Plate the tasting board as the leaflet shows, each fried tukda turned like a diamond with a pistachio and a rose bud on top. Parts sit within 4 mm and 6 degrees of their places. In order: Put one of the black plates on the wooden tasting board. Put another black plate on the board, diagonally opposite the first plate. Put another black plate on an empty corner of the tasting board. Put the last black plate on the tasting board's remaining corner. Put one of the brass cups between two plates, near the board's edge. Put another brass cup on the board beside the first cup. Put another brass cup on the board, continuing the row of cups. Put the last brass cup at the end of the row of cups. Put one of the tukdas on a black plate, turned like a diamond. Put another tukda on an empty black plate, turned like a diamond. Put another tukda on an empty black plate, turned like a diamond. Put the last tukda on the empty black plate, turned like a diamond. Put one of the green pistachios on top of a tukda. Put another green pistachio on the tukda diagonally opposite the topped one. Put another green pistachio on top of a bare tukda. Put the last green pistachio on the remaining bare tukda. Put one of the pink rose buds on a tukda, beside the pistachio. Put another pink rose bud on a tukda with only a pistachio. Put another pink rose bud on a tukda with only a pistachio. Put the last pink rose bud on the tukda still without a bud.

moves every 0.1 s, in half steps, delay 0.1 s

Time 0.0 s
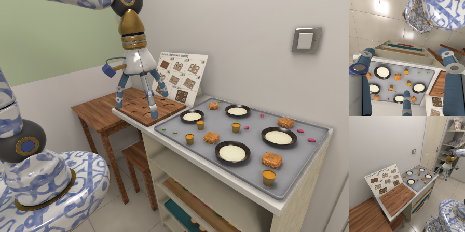C527 R474551373499600500464500593142t500418647i571541647m429541647e398474348

hold
R500494500
R500480500e500482500
R500464500e500464500
R500452500e500456500
R500448500e498458499
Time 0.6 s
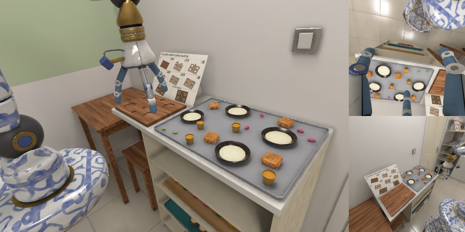C527 R474544373499600500464500593142t500418647i571541647m429541647e398469348

R500454500e500458500
R500464500e502458501
R500478500e503464502
hold
hold
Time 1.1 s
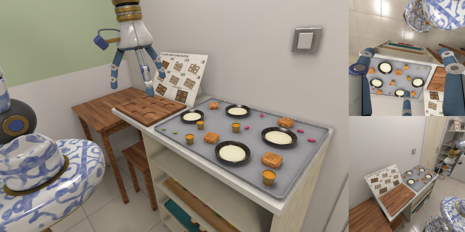C527 R474536373499600500464500593142t500418647i571541647m429541647e398459348

hold
hold
hold
B501500501
B506500506
B514500513
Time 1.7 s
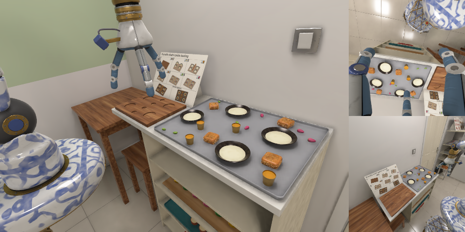C527 R474536374499600500463500593142t500418647i571541647m429541647e399460348

B523501521
B529501527
B535502533
B540502537
B543502540
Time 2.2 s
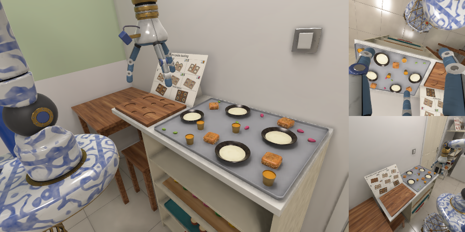C527 R486536390499600500454500589142t500418647i571541647m429541647e413460357

B545502543
B545503542
B545502541
B542502539
B537502535
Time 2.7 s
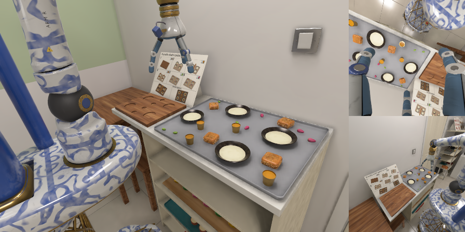C527 R499537416499600499441500581142t500418647i571541647m429541647e432460372

B532502530
B525501523
B518500517
B510500509
hold
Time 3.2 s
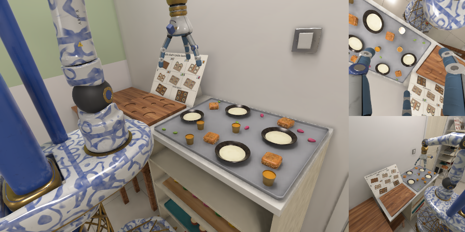C527 R504537431499600499435500576142t500418647i571541647m429541647e440460382

hold
hold
hold
hold
hold
R508500488t500505500i496498500m504498500
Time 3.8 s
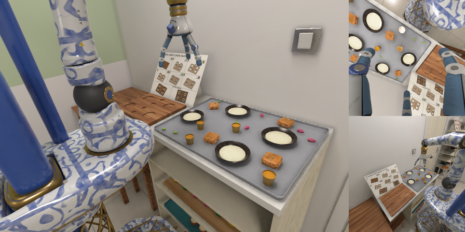C527 R504536431499600499435500576142t500418647i571541647m429541647e440460382

R520502474
R532504457500502500500i496498500m504498500
R544510442t500503501i496497502m504497502
R558522426500504500500t500511503i485491504m515491504
R569534413499506498500t500501500i498499500m502499500
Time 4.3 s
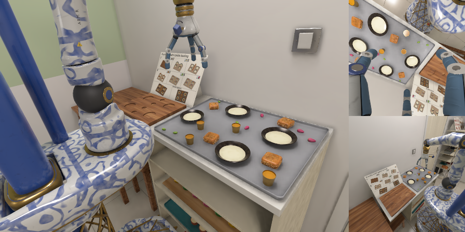C527 R511538420499600500435499576134t500424647i565537648m435537648e442460383

R569548410499508498500t500506501i491495501m509495501
R566562412499508498500t500494498i508505497m492505497
R562576418499508498500
R558584426499508498500
R550594435500508497500
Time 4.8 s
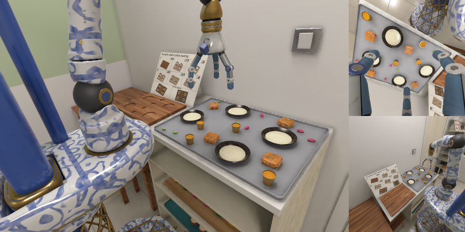C527 R529554398498600500441499581133t500425647i564537647m436537647e455463398

R545604441499510496500
R537610453498508497500
R530614464499506498500e584546528
R520612474500506497500e575546520
R513600484500506497500e560542511
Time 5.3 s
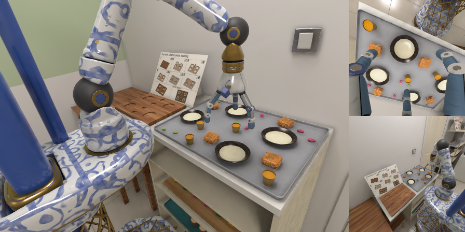C527 R539582384498600500446499584136t500424647i566538647m434538647e478475407

R505578493e543532506
R502554499e528522503
R500528500
hold
hold
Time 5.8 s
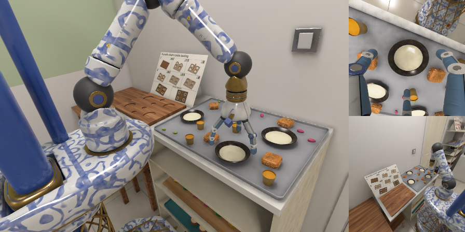C527 R540598383499600500448500585136t500424647i566538647m434538647e485480407

hold
hold
hold
R501500502
hold
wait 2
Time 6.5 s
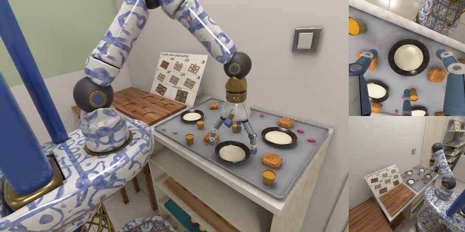C527 R540598383500600500448500585136t500424647i566538647m434538647e485480407

R495512504
R492528506
R494544505
R497550502
R498544501500500497500
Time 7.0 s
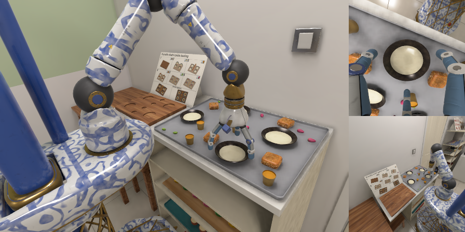C527 R539606384499600500448500585136t500424647i566538647m434538647e489484408

R499530498
R499514498
R500504500
hold
hold
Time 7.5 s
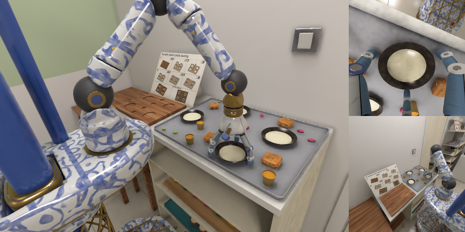C527 R539610384501600500448500585136t500424647i566538647m434538647e491485407

Rt500504500i498499500m502499500
Rt500506500i496498500m504498500
Ri496498500m504498500
Rt500503500i496498500m504498500
Ri496498500m504498500
Rt500501500i496498500m503498500
Rt500502500i496498500m503498500
Rt500503500i496497500m504498500
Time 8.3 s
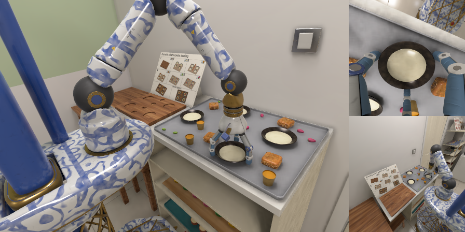C527 R539610384501600500448500585118t500432647i557534647m443533647e491485407

Rt500503500i496497500m504498500
Rt500499500i501500500m504498500
Rm504497500
Rt500501500i498499500m501499500
Rt500506501i492495501m505497501
Rt500510501i488493501m510494501
Rt500511501i487492501m513492501
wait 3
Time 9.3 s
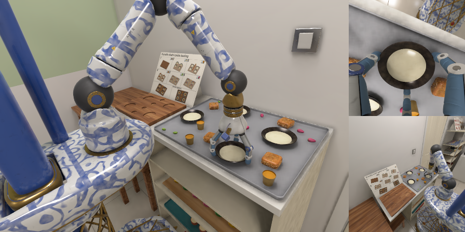C527 R539610384501600500448500585112t500433647i555532647m447531647e491485407

hold
R500488500
R498476501
R490464510e473480511
R477454523500498500500e460472517
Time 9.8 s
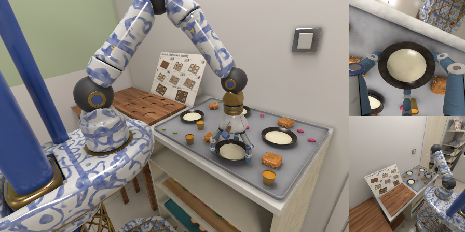C527 R539607384501600500448500586112t500433647i555532647m447531647e487483408

R454452549500494500500e438462521
R435458572501492502500
R420472589500488503500
R414484594498486501500
R412492595498484501500
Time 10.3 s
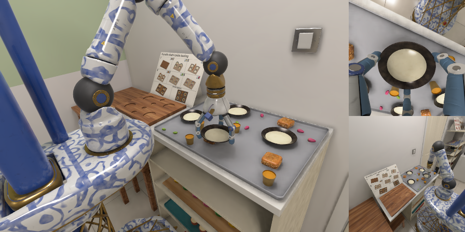C527 R523597401501600500442501582112t500433647i554532647m447531647e468472412

R413496597501482502500e433480515
R413500597501482502500m510492500e438486516
R412500595501482502500e442488513
R410498596501480502500e445490511
R410498596501480502500e447494511
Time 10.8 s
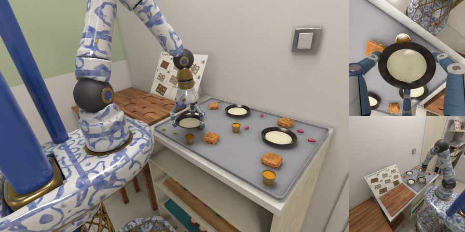C527 R500596426501600500430501571111t500433647i554532647m447531647e451468416

R412498595501480502500e452500513
R412498595501480502500e453502514
R413498597501482502500e455506518
R415498595501484502500e457510524
R412500595502484503500e457514529
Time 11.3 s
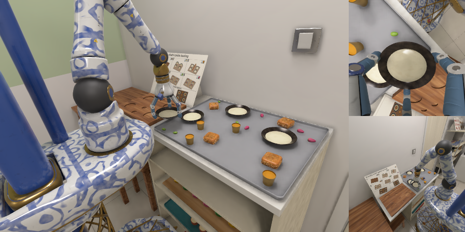C527 R477596451501600500419501558111t500433647i554532647m447531647e437469421

R414504594502486503500e459518532
R420512586501490502500
R432518575501492502500
R453522553501494502500t499510501i492494501m509491500
R472522532
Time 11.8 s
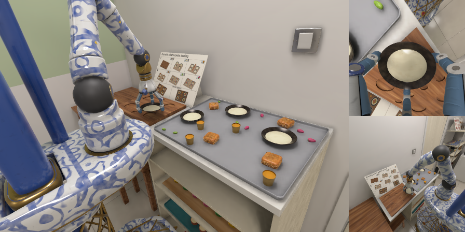C527 R457599473501600500413501549110t500433647i553531647m447531647e428474430

R487514516
hold
hold
hold
R501508494503498498500
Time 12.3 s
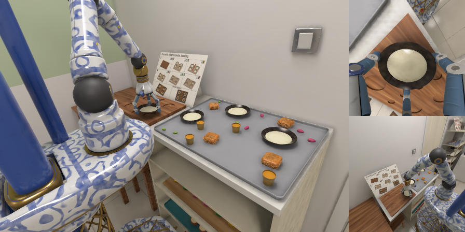C527 R454602476500600500413500549110t500433647i552531647m447530647e427476432

R501518489505498493500
R500520490t499510501i494495501
R500518497502500496500
R502514499
R500508500500500500500t499511501i495495501
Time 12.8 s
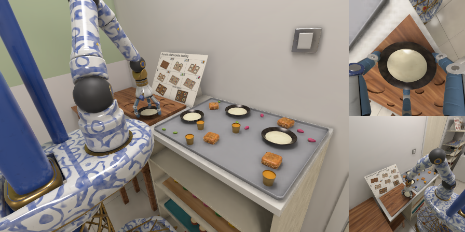C527 R454607475504600503412502548110t500432647i553530647m447530647e427477434

R500504500
Rt499510501m510491501
hold
hold
R500498500
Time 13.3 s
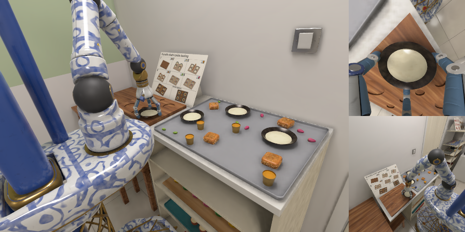C527 R454607475503600502412501548110t500432647i553530647m448530647e428477434

R499494498
R500490497
R502486499
hold
Rt499511501m509491500
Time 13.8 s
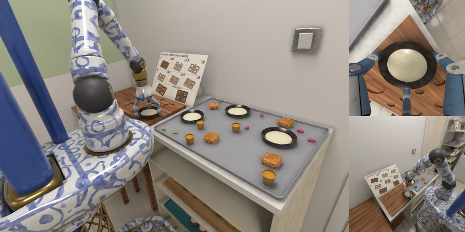C527 R454605474504600502412502548110t500432647i553530647m448529647e427476432

hold
R500498500
hold
R500504500
R501508502500500497500
R501508502
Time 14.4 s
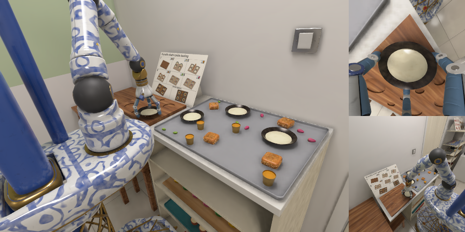C527 R455606475504600503412503548109t500433647i553530647m448529647e427477433

R500506500
hold
hold
R500498500
R499492498
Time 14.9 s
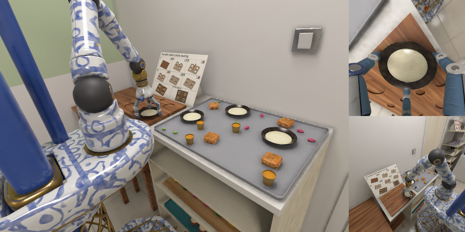C527 R455607475504600502412503548109t500433647i553530647m448529647e427477434

R500488497
R502486499
hold
hold
hold
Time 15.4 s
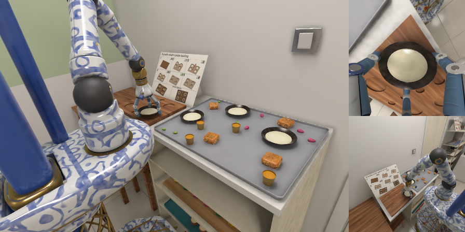C527 R455605475505600503412503548109t500433647i553530647m448529647e426476432

R500504500e492506506
R500510500
R500512500
R502508499
hold
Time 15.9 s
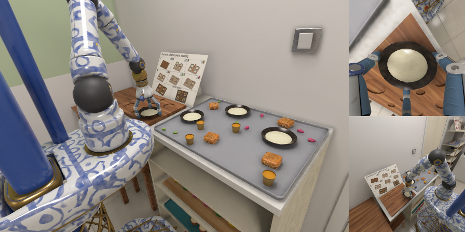C527 R455607475505600503412503548109t500433647i553530647m448529647e426477434

R499502498
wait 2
R500502500t499508501i497497500m506493500
Rt500503500i499499500m502498500
Rt500499500i501500500m500501500
Rt500499500i501501500m499501500
Rt500498500i502501500m499501500
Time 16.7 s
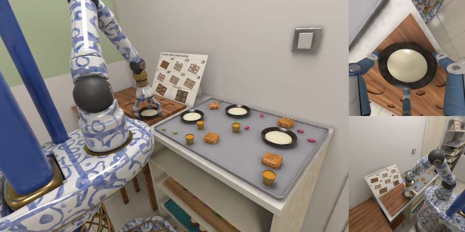C527 R455607475504600502412503548112t500431647i553530647m446530647e426477434

Rt500498500i503502501m498501500
Rt500496500i507504501m494503500
Rt500493500i513508500m490506500
Rt500496500i515509499
Rt500499500i513508498
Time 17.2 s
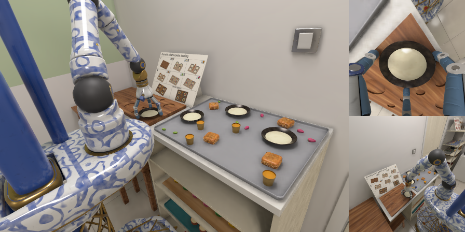C527 R455607475504600502412503548132t500424647i564536647m437535647e426477434

Ri505503499
Ri499500500m499501500
Ri496498500
Ri496498500
hold
hold
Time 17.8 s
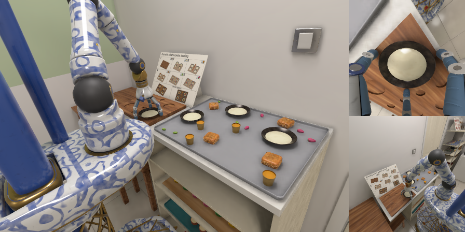C527 R455607475505600503412503548134t500425647i565538646m435537647e426477434

R500486500t500499500i501500500m499501499
R503472498
R515460490
R535454480499502498500
R567460462497504500500
